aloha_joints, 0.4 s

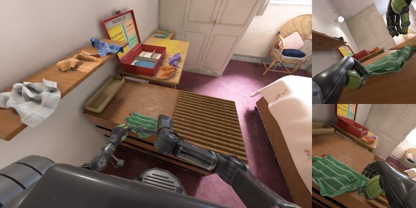R joints 32 11 -73 121 -10 -99 79, 370 61 789, 19 20 -96, 98 -5 18, 40, tips 15 19 124, 21 74 125, 4 75 126, -13 75 122, -27 76 109. L joints -37 38 -13 114 70 23 -34, 348 241 704, 70 -23 -68, -70 -2 -71, 0, tips 14 -47 121, 21 -59 125, 4 -58 124, -12 -54 122, -27 -56 109. Torso joints 345. Base. Head 12 50. Camera 95 18 1309, 63 13 -77, 21 -98 0
[-0.644, 0.662, -0.235, 1.991, 1.221, 0.397, -0.591, 0.00, 0.014, -0.047, 0.121, 0.021, -0.059, 0.125, 0.004, -0.058, 0.124, -0.012, -0.054, 0.122, -0.027, -0.056, 0.109, 0.566, 0.185, -1.279, 2.120, -0.179, -1.733, 1.387, 0.42, 0.015, 0.019, 0.124, 0.021, 0.074, 0.125, 0.004, 0.075, 0.126, -0.013, 0.075, 0.122, -0.027, 0.076, 0.109, 0.345, 0.000, 0.000, 0.000, 0.208, 0.872]

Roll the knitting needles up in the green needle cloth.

[-0.638, 0.686, -0.246, 1.979, 1.207, 0.411, -0.558, 0.00, 0.017, -0.057, 0.116, 0.020, -0.048, 0.121, 0.004, -0.055, 0.123, -0.012, -0.054, 0.122, -0.027, -0.056, 0.109, 0.566, 0.185, -1.281, 2.120, -0.182, -1.733, 1.388, 0.42, 0.015, 0.019, 0.124, 0.021, 0.074, 0.125, 0.004, 0.074, 0.125, -0.013, 0.074, 0.122, -0.027, 0.076, 0.109, 0.345, 0.000, 0.000, 0.000, 0.206, 0.872]
